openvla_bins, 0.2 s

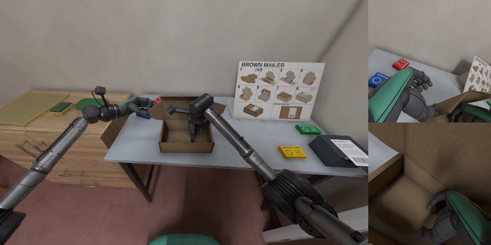R 38 69 576, -2 89 46, 0 -46 89, 40, tips 15 19 124, 21 74 125, 4 75 125, -13 76 122, -27 78 109. L -141 -59 550, 93 26 25, 0 69 -72, 43, tips 15 -20 124, 21 -77 125, 4 -77 125, -13 -78 122, -27 -80 109. Base. Head 0 34. Camera 470, 0 -73 -69

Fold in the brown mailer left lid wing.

128 128 128 128 128 128 113 128 128 128 128 128 128 128 128 128 128 128 128 128 128 128 136 136 122 128 128 128 124 128 128 128 128 128 128 128 128 128 128 128 128 128 128 128 128 128 128 128 128
